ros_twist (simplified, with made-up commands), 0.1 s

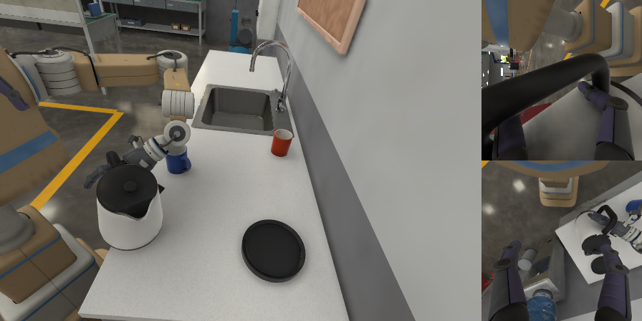R 279 56 1333, 0 0 -100, 0 100 0, 126, tips 0 -74 146, 0 74 147. L 252 203 1058, -37 -77 -51, -1 55 -83, 62, tips 0 34 145, 0 -44 147. Camera 730 37 1527, -37 67 -64, 83 56 10

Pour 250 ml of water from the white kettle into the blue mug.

right_twist: {linear: {x: 0.000, y: 0.000, z: 0.000}, angular: {x: 0.00, y: 0.00, z: 0.00}}
right_gripper: {position: 0.126}
right_thumb: {thumb_x: 0.000, thumb_y: 0.000, thumb_z: 0.000}
right_index: {index_x: 0.000, index_y: 0.000, index_z: 0.000}
left_twist: {linear: {x: -0.061, y: 0.023, z: 0.032}, angular: {x: 0.00, y: 0.36, z: 0.61}}
left_gripper: {position: 0.126}
left_thumb: {thumb_x: 0.000, thumb_y: 0.000, thumb_z: 0.000}
left_index: {index_x: 0.000, index_y: 0.000, index_z: 0.000}
